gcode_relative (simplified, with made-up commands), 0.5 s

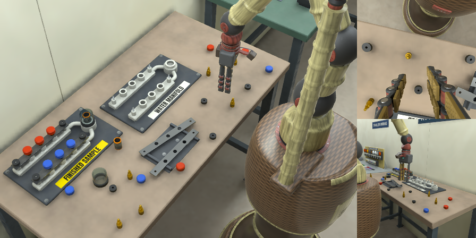R 380 -25 1016, -1 1 -100, -36 93 1, 39. Base. Camera -358 1042 2297, 44 -48 -76, -74 -67 0

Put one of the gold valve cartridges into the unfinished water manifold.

G91 G1 X-14.6 Y-21.3 Z-46.1 A0.2 B-0.1 C3.4 S30.0
